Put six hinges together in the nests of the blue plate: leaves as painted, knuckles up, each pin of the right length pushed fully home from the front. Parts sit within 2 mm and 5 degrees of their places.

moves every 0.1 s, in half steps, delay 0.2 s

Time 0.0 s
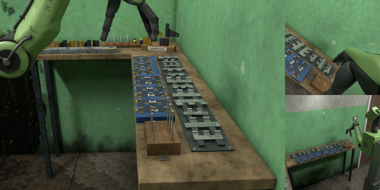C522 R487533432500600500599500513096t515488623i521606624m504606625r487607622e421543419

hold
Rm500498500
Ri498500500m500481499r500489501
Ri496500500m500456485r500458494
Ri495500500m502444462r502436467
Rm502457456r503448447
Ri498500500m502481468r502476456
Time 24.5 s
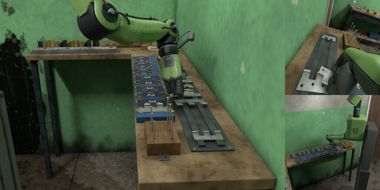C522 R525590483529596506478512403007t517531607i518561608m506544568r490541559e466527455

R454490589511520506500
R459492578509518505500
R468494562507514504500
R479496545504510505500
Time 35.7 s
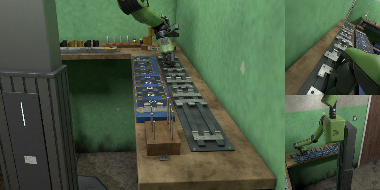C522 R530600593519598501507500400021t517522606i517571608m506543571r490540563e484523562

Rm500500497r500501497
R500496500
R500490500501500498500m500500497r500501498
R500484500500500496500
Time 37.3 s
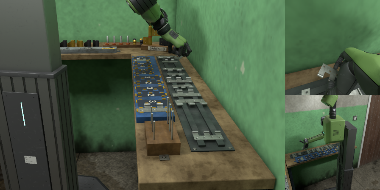C522 R538586588511592537590506457021t516522607i517571608m506544567r490541560e498511511

R476504460494420503500m500500499r500501499
R473506457495420506500i500495498
R471506451493420510500m500500498r500501498
R472504445494420511500
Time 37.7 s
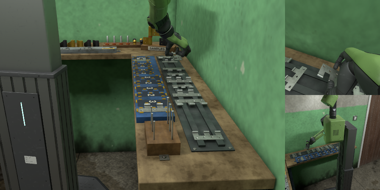C522 R532586579489594533598506517021t516522607i517571608m506544567r490542559e508493500

R476500438495420513500m500500498
R477496432498422512500
R475492426502428513500
R473492423505440512500
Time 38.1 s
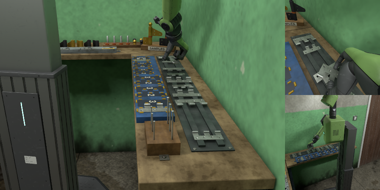C522 R526587566466593514570515570021t517522607i517571608m506544565r490542558e515478501

R475492424507450508500
R477492436508464506500
R479494453506478505500i501496499
R488498476503488504500t500502499m500500501
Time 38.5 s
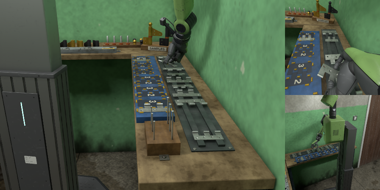C522 R520585549457590501533515593021t516522607i517571608m506544564r490542558e515475499

R496498491500496500500i500497499m500500502r500500501
Ri500497499r500499502
R499498502m500500502
hold
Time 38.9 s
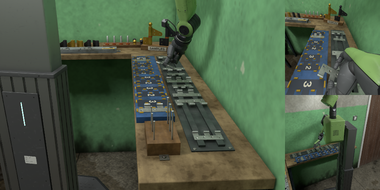C522 R518585544456590499526513596021t517522607i517571608m506544566r490542558e515474498

hold
R499496502
R499484502e500484500
R500470500e500472500
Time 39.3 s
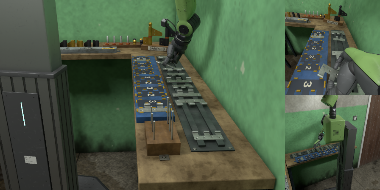C522 R518585544456590499526514596021t517522607i517571608m506544567r490541559e515474498

R500466500e500468500
R498476499e500478500
hold
hold
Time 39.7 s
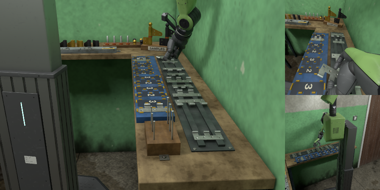C522 R518579544456590499526514596021t517522607i517571608m506544567r490541559e515468498

hold
hold
hold
B501500503
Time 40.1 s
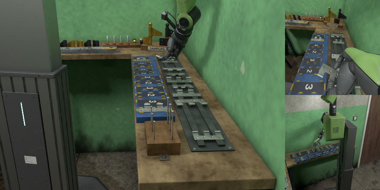C522 R518579544456590499526514596021t517522607i517571608m506544567r490541559e515468498

B506500513
B513500529
R501500507 B520501544
B526501556
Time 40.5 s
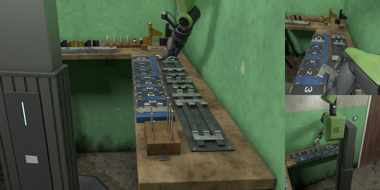C522 R518579550456590498522513597021t517522607i517571608m506544567r490541559e516468505

R497500510 B530502564
B532502569
R497498501 B532502569
B530502566
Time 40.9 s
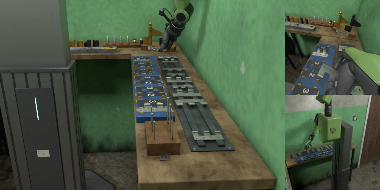C522 R511579587457590489504513599021t517522607i517571608m506544567r490541559e519468541

B527502560
B523501550
R500500496 B518501536
B511500522
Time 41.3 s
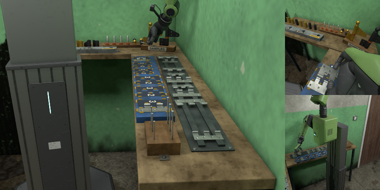C522 R499579619460590481485514598021t517522607i517571608m506544567r490541559e515468575

B504500508
R504500493
hold
hold
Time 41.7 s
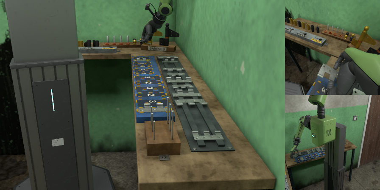C522 R496579625461590480482514597021t517522607i517571608m506544567r490541559e513468582

hold
R496508498502502496500
R495520488504506493500
R493530478505508487500
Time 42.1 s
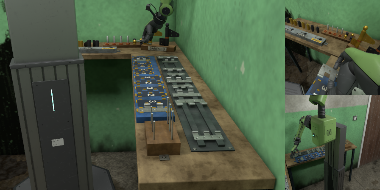C522 R496580625462590481482513598021t517522607i517571608m506544567r490541559e513469581

R492540476505510482500
R488544476506510480500
R487544477504508479500
R489536483501506480500
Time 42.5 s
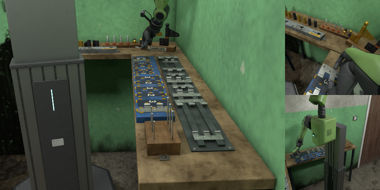C522 R495588620471595487491511599021t517522607i517571608m506544567r490541559e510475572

R492526489500504482500
R496518495500502487500
R496514498500502491500
R498510499501500494500
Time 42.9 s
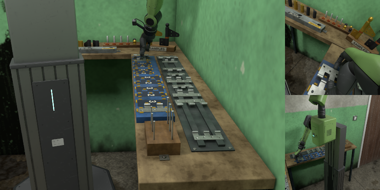C522 R493594618483598488495511599021t517522607i517571608m506544567r490541559e506481566

R500508500500500496500
hold
hold
hold
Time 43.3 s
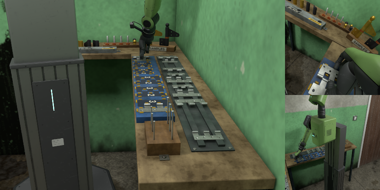C522 R493596618487598489496511599021t517522607i517571608m506544567r490541559e505482564

Rt500501499i500499499
Rt501500500i500499500
Rt500498500i500502500
Rt500497500i500503500
Rt499495500i500505500
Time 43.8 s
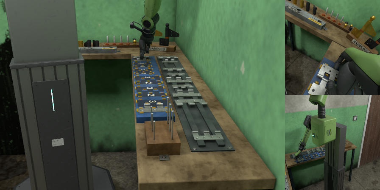C522 R493596618487598489496511599021t517521607i517571608m506544567r490541559e505482564

R498500499i499505500m500500502r500500502
Rt499498500m500499504r500499504
Rm500499505r500499505
R500498500m500500505r500499504
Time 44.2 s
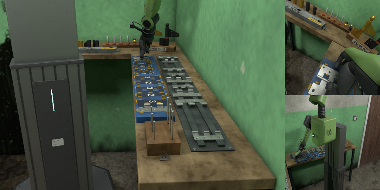C522 R493596617487598489496511599029t516517607i516576608m506544568r490541560e505482564

R500494500501500503500
R500488500501500507500
R500482500500500513500r500500501
R510478498498500517500t501506500i501495500
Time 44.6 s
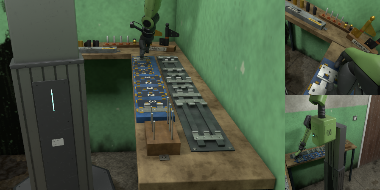C522 R493595618485598489496511599029t516517607i516577608m506544574r490540565e506481565

R527476496496500516500
R553480489493500510500i501495499
R581484484491502500500i500495499
R593488474492502494500i500496500
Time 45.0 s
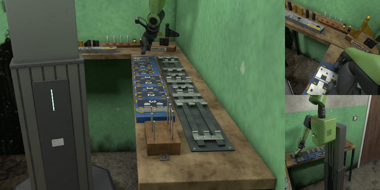C522 R497590617474596486495513599022t516521607i517573608m506544574r490540566e509476570

R587492467494500490500t500499499
R571494467496500491500t500500499i500498500r500500499
R553494476495504493500t500502500i500499500r500500501
R532496485496506495500t500501500i500498499r500501500
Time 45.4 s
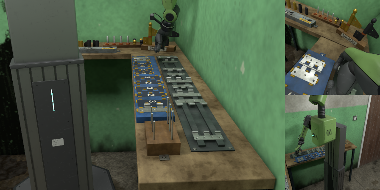C522 R516588610478596481496519598019t517522607i517569608m506544574r490540566e511473572

R513500496t500504499i500496498m500500497r500501498
R502500501t501502500i500501500m500500501r501500500
Rm500500501r500499501
R498500499
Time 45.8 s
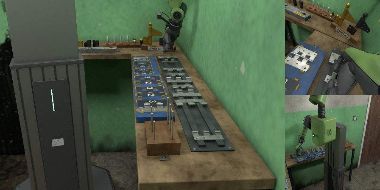C522 R522588608480596480499521598015t517525606i518566607m506544572r490541565e511472572

hold
hold
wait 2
R509504500504500500500
R517508502510500498500
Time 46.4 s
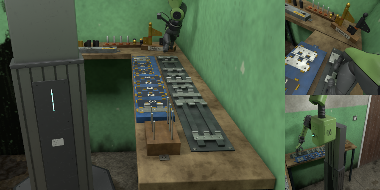C522 R522588608480596479499521598016t518526607i517569608m506544574r490540566e511472572

R524512501516500499500
R527516500519500499500
R522526496520500497500
R514532494519500494500
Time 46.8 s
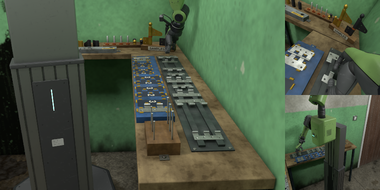C522 R526590608481597488499512599016t518526607i517569608m506544574r490540566e507480570

R507530495514500491500
R501526498506500489500
R498522499500500491500
R500518500500502491500
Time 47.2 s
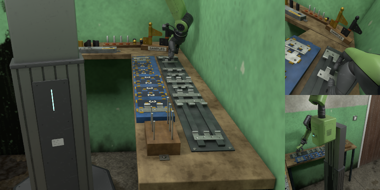C522 R529596608486599500499500600016t518526607i517569608m506544574r490540566e502490568

R500514500
R500510500500500496500
hold
hold
